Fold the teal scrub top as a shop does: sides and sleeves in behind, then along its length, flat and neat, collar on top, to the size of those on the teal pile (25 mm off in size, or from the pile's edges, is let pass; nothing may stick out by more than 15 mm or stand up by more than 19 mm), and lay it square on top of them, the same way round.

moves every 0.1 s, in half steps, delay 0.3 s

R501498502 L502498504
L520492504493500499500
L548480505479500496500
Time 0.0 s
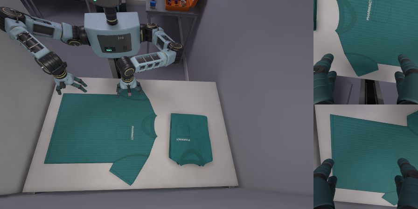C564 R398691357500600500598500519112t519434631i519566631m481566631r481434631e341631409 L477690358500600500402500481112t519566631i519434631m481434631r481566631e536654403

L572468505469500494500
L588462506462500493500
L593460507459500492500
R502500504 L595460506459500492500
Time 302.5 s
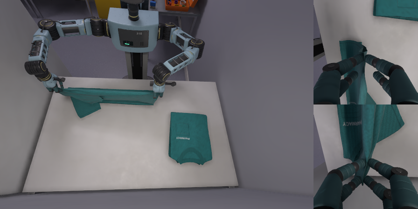C564 R363718372500600507504507400001t519494630i519511631m481502630r481486630e352670444 L517698364500600507504507400000t519505629i519489630m481477631r481522631e567657417

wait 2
R502500504
R501500506 L503500507 B502500500
R501498513 L503500512 B504500500
R502498514 L503500516 B507500500
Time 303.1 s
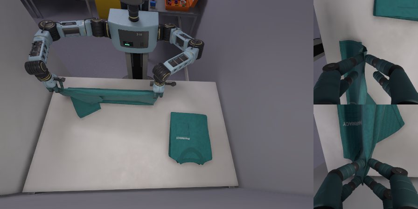C564 R363718372500600507504507400001t519494630i519511631m481502630r481486630e352671444 L517698364500600507504507400000t519505629i519489630m481477631r481522631e567658417

R503498521 L503500521 B508500500
R501500526 L501498526 B510500500
R499500533 L500498530 B511500500
R500498535 L500498535 B513500500
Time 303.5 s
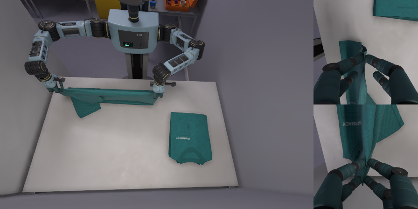C564 R363718371500600507504507400001t519494630i519511631m481502630r481486630e351672443 L517699363500600506504506400000t519505629i519489630m481477631r481522631e568658415

R502498539 L502500539 B514500500
R500498539 L501500541 B515500500
R501498541 L502500543 B515500500
R500498544 L503500545 B515500500
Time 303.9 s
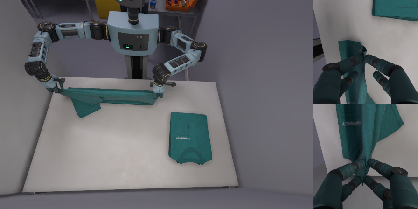C564 R363718371500600506504506400001t519494630i519511631m481502630r481486630e350674442 L517698363500600506504506400000t519505629i519489630m481477631r481522631e571658412

R501498546 L503498545 B516500500
R501498546 L501498546 B516500500
R499498542 L501500541 B515500500
R501498541 L501500541 B514500500
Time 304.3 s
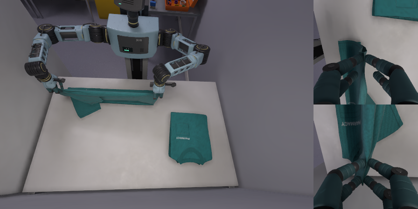C564 R363718371500600506504506400001t519494630i519511631m481502630r481486630e348676441 L517698363500600506504506400000t519505629i519489630m481477631r481522631e575658407

R500498539 L503498540 B513500500
R501498537 L501498537 B512500500
R501498532 L501498532 B510500500
R501498528 L501500528 B508500500
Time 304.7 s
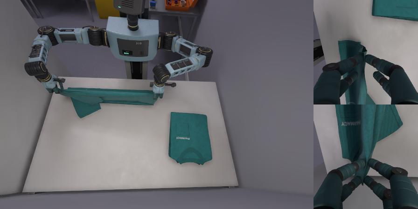C564 R363718371499600506504506400001t519494630i519511631m481502630r481486630e348679441 L517698363500600506504506400000t519505629i519489630m481477631r481522631e578658403

R500498524 L502500523 B507500500
R500498520 L502500519 B505500500
L503500512 B503500500
hold
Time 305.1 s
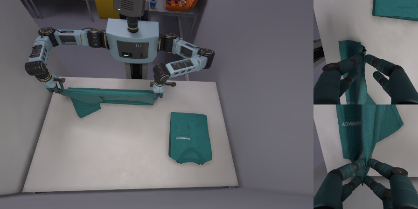C564 R363718371500600506504506400001t519494630i519511631m481502630r481486630e348681441 L517698363500600506504506400000t519505629i519489630m481477631r481522631e580658401

L502498505
hold
hold
hold
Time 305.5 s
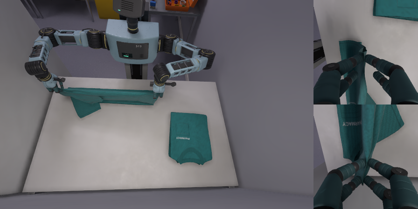C564 R363718372500600507504507400001t519494630i519511631m481502630r481486630e348681441 L517698364500600507504507400000t519505629i519489630m481477631r481522631e581658401

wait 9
R502504495 L503508492
R501510488 L503518483
R503514481 L503528472498500501500
R503518477 L503534468496500500500
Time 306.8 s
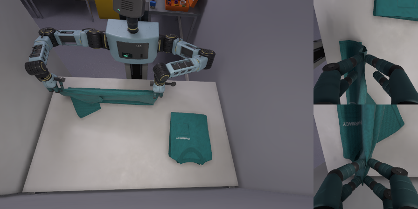C564 R363718372500600507504507400001t519494630i519511631m481502630r481486630e348681441 L517698364500600507504507400000t519505629i519489630m481477631r481522631e580658401

R503520472 L503540463
R503522472 L503544462494500501500
R501524469 L503548457494500501500
R502526466 L503550453493500499500
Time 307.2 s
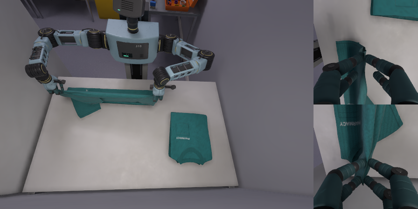C564 R363721368500600507504507400001t519494630i519511631m481502630r481486630e348680438 L517703359500600506504506400000t519505629i519489630m481477631r481522631e579660399

R502528464 L504552450491500500500
R503530462 L503556448491500500500
R503532462 L502558446491500500500
R503532462 L503560444491500500500
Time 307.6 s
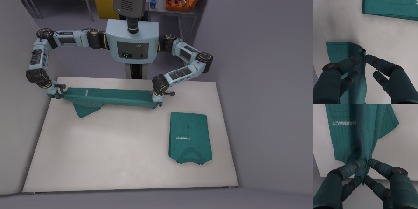C564 R363725363500600507504507400001t519494630i519511631m481502630r481486630e348678433 L517711352500600503504503400000t519505629i519489630m481477631r481522631e578664396

R504532459 L503560442489500500500
R504532459 L503560442489500500500
R504532459 L503562444489500500500
R504534459 L503562444489500500500
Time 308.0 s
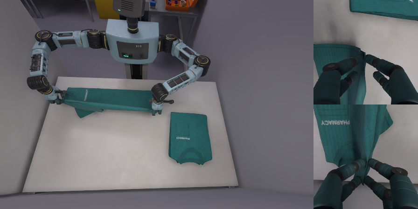C564 R363730356500600507504507400001t519494630i519511631m481502630r481486630e350677427 L517721342500600499504499400000t519505629i519489630m481477631r481522631e575667393

R504534459 L503562444489500500500
R504534459 L503562442489500500500
R504532459 L501560445489500500500
R504530459 L501558445488500499500
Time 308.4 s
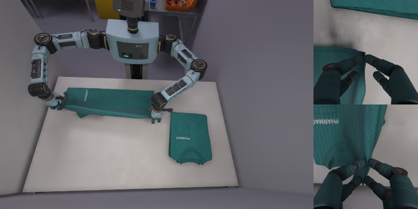C564 R364736349500600507504507400001t519494630i519511631m481502630r481486630e352676420 L518731333500600494504494400000t519505629i519489630m481477631r481522631e571672390

R503530462e522498455 L503556448488500499500
R503528463e522496455 L504554450489500500500e467522486
R502528466 L503552453489500500500
R503524468 L501548453489500500500
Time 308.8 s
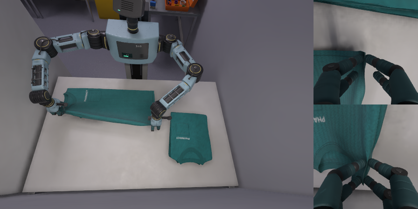C564 R364742342500600507504507400001t519494630i519511631m481502630r481486630e355676413 L518741323501599489504489401000t519505629i519489630m481477631r481522631e567676387

R503524472 L501546458489500500500
R504522474 L501542462491500500500
R503518477 L502536466491500500500
R504516479 L502530471
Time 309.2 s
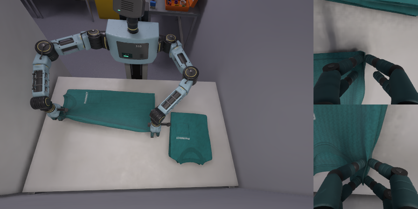C564 R364747336500600507504507400001t519494630i519511631m481502630r481486630e358676407 L518749315501599484503484401000t519505629i519489630m481477631r481522631e562680384

R502510486 L503520481
hold
hold
hold
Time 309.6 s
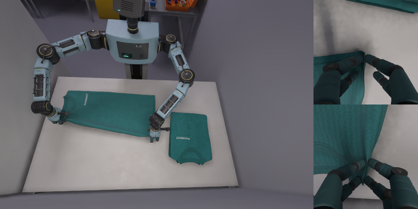C564 R365750332500600507504507400001t519494630i519511631m481502630r481486630e361677403 L518755309501598481503481402000t519505629i519489630m481477631r481522631e558683383

L501500502498500501500
hold
hold
hold
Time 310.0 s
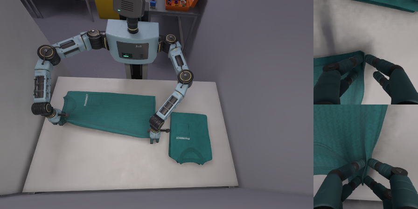C564 R365751331500600507504507400001t519494630i519511631m481502630r481486630e361677402 L518756308501598480503480402000t519505629i519489630m481477631r481522631e558684383

hold
hold
L503498501
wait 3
Lt500507501i500494501m500502500r500498500
Lt500533501i500475501m500491500r500510500
Lt500539500i500468500m500488500r500512500
Lt500528500i500476500
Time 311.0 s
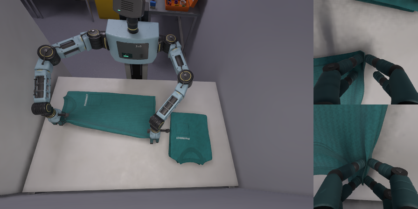C564 R365751331500600507504507400001t519494630i519511631m481502630r481486630e361677402 L518756308501598479504479402000t519505629i519489630m481477631r481522631e558684383

Lt500506500i500492500
Lt500496501i500501500
Lt500495501
Lt500497500i500502500
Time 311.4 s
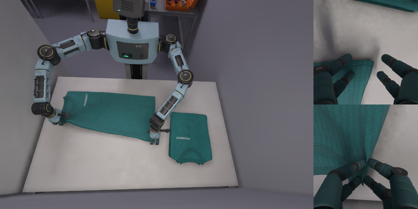C564 R365751331500600507504507400001t519494630i519511631m481502630r481486630e361677402 L518756308501598479504479402061t519540630i519463631m481468631r481532631e558684383

L501498502
L501492497i500501500
L501484493
L500470496502500499500
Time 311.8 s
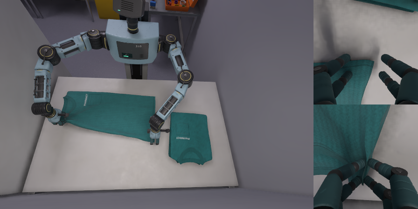C564 R365751331500600507504507400001t519494630i519511631m481502630r481486630e361677402 L518756308501598479503479402054t519535631i519465631m481466631r481534631e558684383

L498458501504500500500
L498456510507500501500
L498462521509500500500
L496470535511500500500
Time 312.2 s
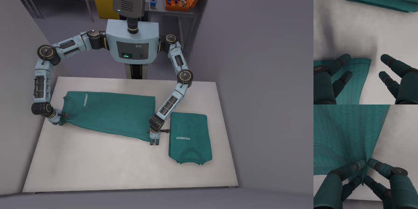C564 R365751331500600507504507400001t519494630i519511631m481502630r481486630e361677402 L517752307501598480503480402053t519534631i519465631m481466631r481534631e557682382

L495476548513500501500
L494484560515500500500
L492488565515500500500
L491496563513500501500
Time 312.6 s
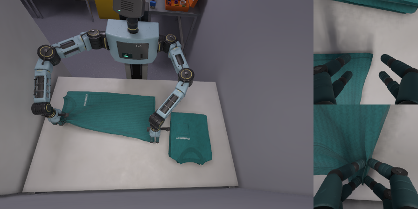C564 R365751331500600507504507400001t519494630i519511631m481502630r481486630e361677402 L517747311501599486504486401053t519534631i519465631m481466631r481534631e558680383

L493502558513500501500
L493510553512500501500
L495514548512500501500
L495518544510500502500
